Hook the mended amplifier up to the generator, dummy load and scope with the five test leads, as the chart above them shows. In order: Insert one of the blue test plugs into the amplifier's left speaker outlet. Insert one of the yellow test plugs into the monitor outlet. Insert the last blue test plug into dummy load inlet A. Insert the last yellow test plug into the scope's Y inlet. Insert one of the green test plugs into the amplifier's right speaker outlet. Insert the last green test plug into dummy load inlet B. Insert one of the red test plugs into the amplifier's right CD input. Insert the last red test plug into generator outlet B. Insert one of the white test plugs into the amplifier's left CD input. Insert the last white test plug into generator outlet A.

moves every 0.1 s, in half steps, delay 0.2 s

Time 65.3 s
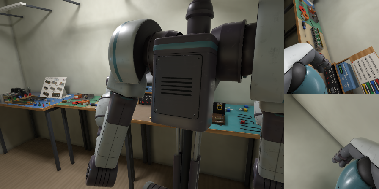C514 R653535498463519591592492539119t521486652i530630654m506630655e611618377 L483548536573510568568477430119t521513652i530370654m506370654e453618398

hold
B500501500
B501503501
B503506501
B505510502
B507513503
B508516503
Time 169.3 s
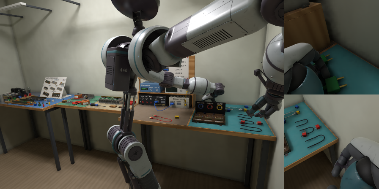C514 R630586441457581540589531534010t524537633i526580635m509554593e572477329 L652636633524594524571500429024t524473633i525410635m509446593e548560593

L498500502
hold
hold
hold
L500502498
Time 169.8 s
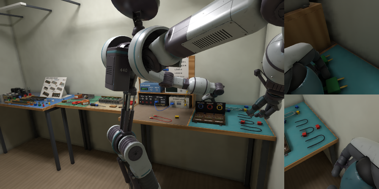C514 R630586441457581540589531534010t524537633i526580635m509554593e572477329 L651636633524594524571500429024t524473633i525410635m509446593e547560593

L500504498e504494499
L500508500e504494499
L500500500e498504500
hold
hold
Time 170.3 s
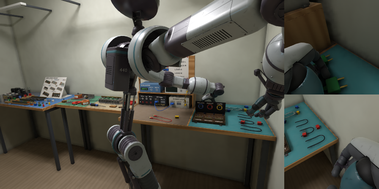C514 R629586441457581540589531534010t524537633i526580635m509554593e572477329 L651636633524594525571500429024t524473633i525411635m509446593e548559593

Li499500501
hold
hold
Lt500498500i500502500
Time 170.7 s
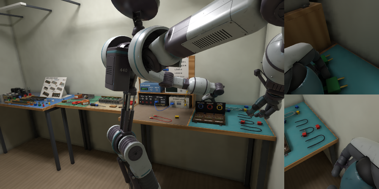C514 R630586441457581540589531534010t524537633i526580635m509554593e572477329 L651636633524594524571500429024t524473633i525411635m509446593e547560593

Lt500495500i501505500
hold
Li501505500
Lt500498500i500505500
Li500505500
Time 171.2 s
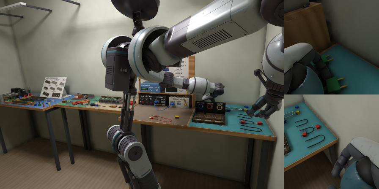C514 R629586441457581540589531534010t524537633i526580635m509554593e572477329 L651636633524594524571500429018t524469633i526415635m509446593e547560593

Lt500501500i499500500
L500502500t501490496i502510495m500500498
Lt502479491i504520489m500501496
Lt503472487i505526485
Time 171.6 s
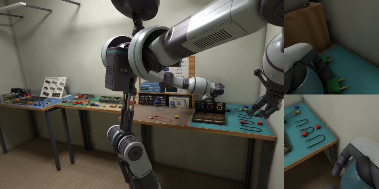C514 R629586441457581540589531534010t524537633i526580635m509554593e572477329 L651636633524594524571500429016t524469633i526418635m509446593e547560593

Lm500500496
L500502502t503472487i505528484m500500496
Lm500500496
Lm500500496
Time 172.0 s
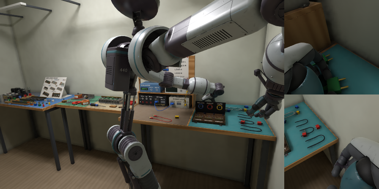C514 R630586441457581540589531534010t524537633i526580635m509554593e572477329 L651636633524594524571500429012t525465632i529419635m509446588e547561593

Lm500500496
hold
Li505529483m500500496
hold
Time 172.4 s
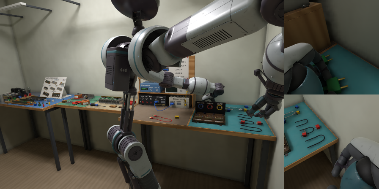C514 R629586441457581540589531534010t524537633i526580635m509554593e572477329 L651636633524594524571500429012t524465633i527419635m509446583e547560593

hold
L500498500t504472486m500498499
L500494500
L500484498
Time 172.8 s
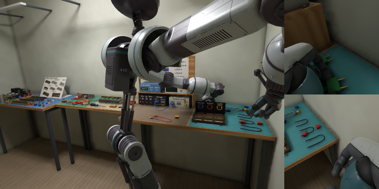C514 R629586441457581540589531534010t524537633i526580635m509554593e572477329 L651636633524594524571500429012t524465633i527419636m509446580e547560593

L499470496500502498500
L499452492500504496500
L495438489503506494500
L496420485503508492500e468478544
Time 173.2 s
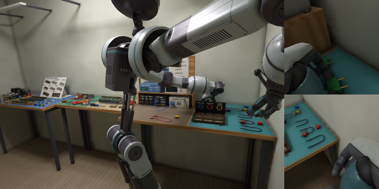C514 R630586441457581540589531534010t524537633i526580635m509554593e572477329 L651631632525594524570500429013t525465633i527419636m509444579e546560595

L494408481505510491500e468474550
L497396477505514489500e466470550
L493394473505516489500e466470546
L493386473508516487500e468466544
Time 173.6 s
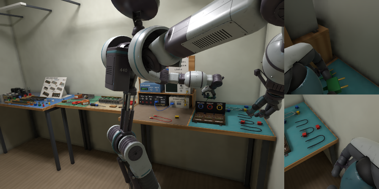C514 R630586441457581540589531534010t524537633i526580635m509554593e572477329 L651613629533591526565498424013t525465633i527419636m509444579e539556604

L493386471508516487500e473464539
L493388471507518489500e476464535
L497384473508518487500e478460534
L495386473506516487500e480460530
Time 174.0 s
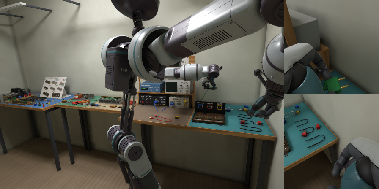C514 R629586441457581540589531534010t524537633i526580635m509554593e572477329 L649589622545586526555497417013t525465633i527419636m509444579e532549614

L493390471506516487500e483462526
L493386471508516487500e485460524
L492390467508518487500e487460523
L490394463508518487500e487462521
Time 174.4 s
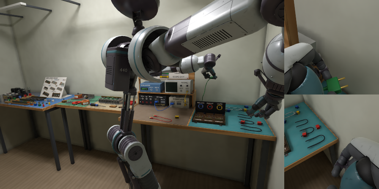C514 R630586441457581540589531534010t524537633i526580635m509554593e572477329 L649564616556579525544497410013t525465633i527419636m509444579e528541620

L487396458508518487500e488464517
L484406452506516487500e490470513
L480416447504516486500e491474511
L477430439504516486500e493482509
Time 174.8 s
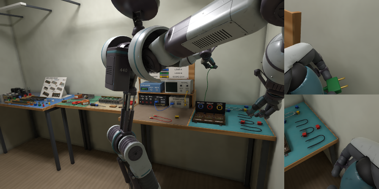C514 R630586441457581540589531534010t524537633i526580635m509554593e572477329 L646541607567572521531499405013t525465633i527419636m509444579e525533625

L476436433504516486500e497484506
L473448426504516486500e500490502
L471456424502514486500e502494498
L469464422501514488500e506498497
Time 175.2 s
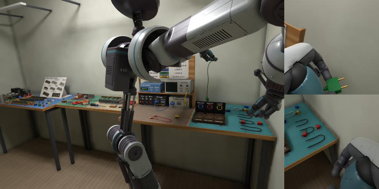C514 R629586441457581540589531534010t524537633i526580635m509554593e572477329 L642526593576564515520499402013t525465633i527419636m509444579e524528627

L471470422501514488500e511500495
L473476426501514488500e513502494
L474478432501512490500e515500492
L479480445501510492500e515498492
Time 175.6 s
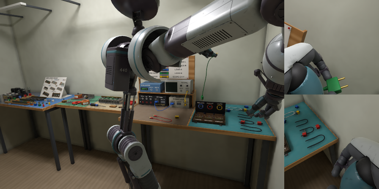C514 R629586441457581540589531534010t524537633i526580635m509554593e572477329 L636518576583556508510499400013t525465633i527419636m509444579e525527626

L483484456501508494500e511498491
L488492468499504496500e509500493
L492494481498502498500
L497500492500502500500
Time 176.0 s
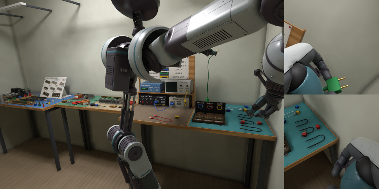C514 R630586441457581540589531534010t524537633i526580635m509554593e572477329 L631514565586551502503500400013t525465633i527419636m509444579e528527624

hold
hold
hold
hold
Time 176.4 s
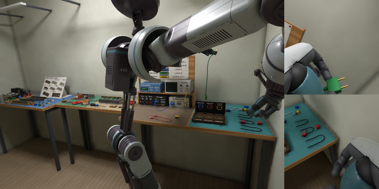C514 R630586441457581540589531534010t524537633i526580635m509554593e572477329 L631513563586550502502500400013t525465633i527419636m509444579e529527624

hold
L502500498
hold
hold
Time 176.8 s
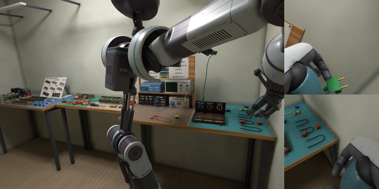C514 R630586441457581540589531534010t524537633i526580635m509554593e572477329 L631513563586550502502500400013t525465633i527419636m509444579e529527624

hold
hold
hold
hold
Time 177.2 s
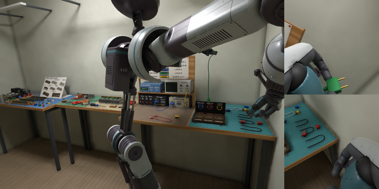C514 R630586441457581540589531534010t524537633i526580635m509554593e572477329 L631513563586550502502500400013t525465633i527419636m509444579e529527623

hold
hold
hold
hold
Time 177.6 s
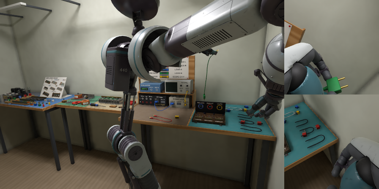C514 R630586441457581540589531534010t524537633i526580635m509554593e572477329 L631513563586550502502500400013t525465633i527419636m509444579e529527623

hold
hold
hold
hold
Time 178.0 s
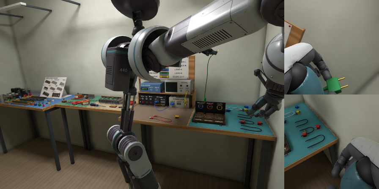C514 R630586441457581540589531534010t524537633i526580635m509554593e572477329 L631513563586550502502500400013t525465633i527419636m509444579e529527623

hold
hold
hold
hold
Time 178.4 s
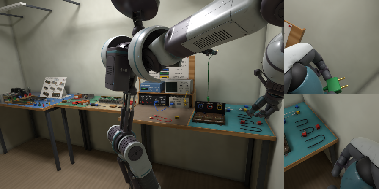C514 R630586441457581540589531534010t524537633i526580635m509554593e572477329 L631513563586550502502500400013t525465633i527419636m509444579e529527623

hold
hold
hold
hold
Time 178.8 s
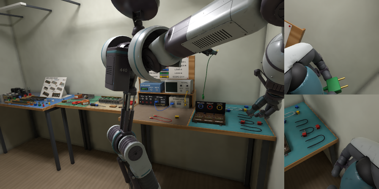C514 R630586441457581540589531534010t524537633i526580635m509554593e572477329 L631513563586550502502500400013t525465633i527419636m509444579e529527623

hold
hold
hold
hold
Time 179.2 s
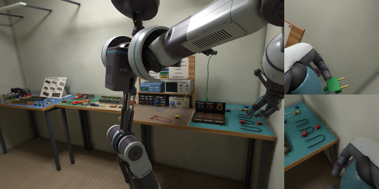C514 R630586441457581540589531534010t524537633i526580635m509554593e572477329 L631513563586550502502500400013t525465633i527419636m509444579e529527623

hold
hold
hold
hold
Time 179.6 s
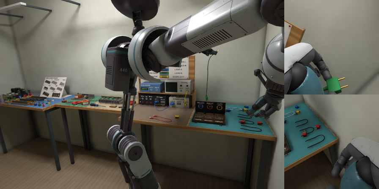C514 R630586441457581540589531534010t524537633i526580635m509554593e572477329 L631513563586550502502500400013t525465633i527419636m509444579e529527623

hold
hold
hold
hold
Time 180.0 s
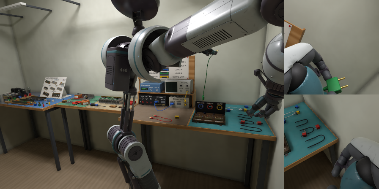C514 R630586441457581540589531534010t524537633i526580635m509554593e572477329 L631513563586550502502500400013t525465633i527419636m509444579e529527623

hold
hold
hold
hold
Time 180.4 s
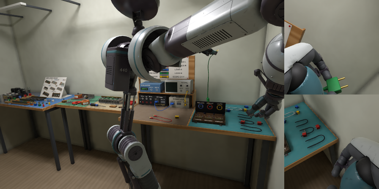C514 R630586441457581540589531534010t524537633i526580635m509554593e572477329 L631513563586550502502500400013t525465633i527419636m509444579e529527623

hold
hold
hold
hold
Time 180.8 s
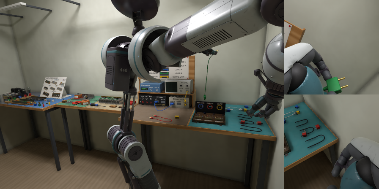C514 R630586441457581540589531534010t524537633i526580635m509554593e572477329 L631513563586550502502500400013t525465633i527419636m509444579e529527623

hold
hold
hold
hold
